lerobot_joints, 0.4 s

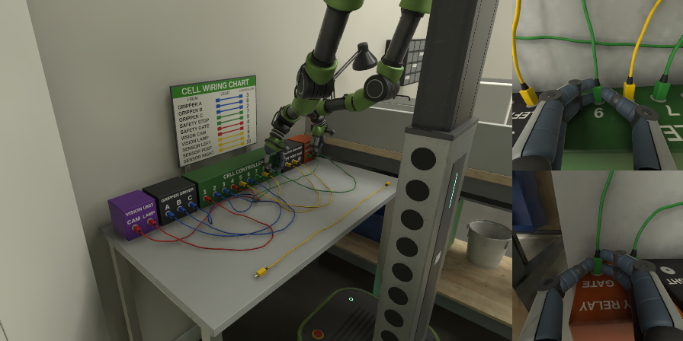R joints 6 9 65 -39 -69 -88, 505 -322 849, 3 6 -100, -10 99 5, 6, tips 0 -12 144, 12 11 146, -12 11 146. L joints -34 27 38 -35 -83 -55, 508 2 850, 3 -3 -100, 18 98 -3, 7, tips 0 13 144, 12 -12 146, -12 -10 146. Torso joints 826. Base. Camera -381 1020 1397, 65 -66 -38, -72 -69 -2
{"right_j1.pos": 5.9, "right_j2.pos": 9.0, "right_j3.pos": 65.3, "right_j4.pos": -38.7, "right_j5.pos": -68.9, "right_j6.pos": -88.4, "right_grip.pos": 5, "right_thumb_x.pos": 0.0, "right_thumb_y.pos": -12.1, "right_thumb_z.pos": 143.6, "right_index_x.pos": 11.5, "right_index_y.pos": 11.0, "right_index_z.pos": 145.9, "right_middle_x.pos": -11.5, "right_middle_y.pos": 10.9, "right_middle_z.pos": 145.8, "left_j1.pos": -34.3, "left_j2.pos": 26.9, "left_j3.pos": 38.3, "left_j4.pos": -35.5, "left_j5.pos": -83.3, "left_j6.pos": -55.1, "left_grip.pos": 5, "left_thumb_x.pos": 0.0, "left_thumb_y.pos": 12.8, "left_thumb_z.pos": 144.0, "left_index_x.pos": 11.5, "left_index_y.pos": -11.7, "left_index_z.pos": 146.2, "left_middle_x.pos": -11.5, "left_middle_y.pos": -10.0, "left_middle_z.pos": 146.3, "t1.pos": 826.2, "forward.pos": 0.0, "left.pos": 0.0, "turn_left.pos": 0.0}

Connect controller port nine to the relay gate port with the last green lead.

{"right_j1.pos": 6.1, "right_j2.pos": 8.0, "right_j3.pos": 66.9, "right_j4.pos": -38.5, "right_j5.pos": -69.2, "right_j6.pos": -88.9, "right_grip.pos": 9, "right_thumb_x.pos": 0.0, "right_thumb_y.pos": -15.4, "right_thumb_z.pos": 144.0, "right_index_x.pos": 11.5, "right_index_y.pos": 14.1, "right_index_z.pos": 146.2, "right_middle_x.pos": -11.5, "right_middle_y.pos": 14.1, "right_middle_z.pos": 146.2, "left_j1.pos": -34.8, "left_j2.pos": 25.6, "left_j3.pos": 40.9, "left_j4.pos": -35.4, "left_j5.pos": -84.5, "left_j6.pos": -55.4, "left_grip.pos": 9, "left_thumb_x.pos": 0.0, "left_thumb_y.pos": 16.1, "left_thumb_z.pos": 144.4, "left_index_x.pos": 11.5, "left_index_y.pos": -14.6, "left_index_z.pos": 146.5, "left_middle_x.pos": -11.5, "left_middle_y.pos": -13.1, "left_middle_z.pos": 146.7, "t1.pos": 826.1, "forward.pos": 0.9, "left.pos": 0.0, "turn_left.pos": 0.1}
